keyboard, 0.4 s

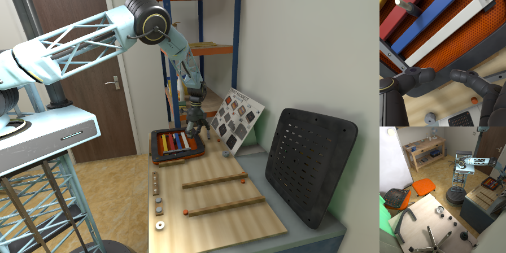R -1 520 971, -9 99 -6, 51 10 86, 24, tips 0 -25 158, 30 125 157, 0 23 160, -30 125 157. Base. Camera 588, -2 43 90, 100 5 0

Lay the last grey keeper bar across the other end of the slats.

> d21 w22 i5 q33 j3
